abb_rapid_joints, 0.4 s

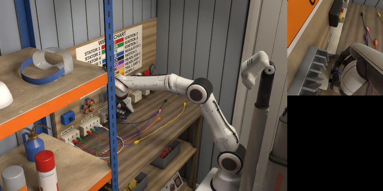R joints -7 25 77 -42 76 100, 766 25 50, 42 33 -85, -10 -91 -40, 0, tips 21 54 154, 28 80 157, 10 64 90, -14 61 79, -31 59 72. Torso joints 276. Base. Camera -291 1284 1011, 50 -74 -45, -83 -56 1
MoveAbsJ [-6.5,25.2,77.4,-41.7,75.7,100.0], vmax, fine, tool0;
g_MoveTo 0.0;
Set_thumb [21.0,53.7,153.8];
Set_index [27.5,80.2,157.1];
Set_middle [9.5,63.6,89.5];
Set_ring [-14.1,60.9,79.1];
Set_little [-31.3,59.2,72.1];
Set_torso [276.5];
Set_base [0.0,0.0,0.0];

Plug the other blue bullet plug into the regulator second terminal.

MoveAbsJ [-6.5,25.1,77.6,-41.7,75.6,99.8], vmax, fine, tool0;
Set_thumb [25.7,64.5,148.9];
Set_index [28.6,69.1,151.0];
Set_middle [9.5,63.3,89.6];
Set_ring [-14.3,61.2,78.7];
Set_little [-30.8,59.1,72.1];
Set_base [-0.2,0.0,0.0];
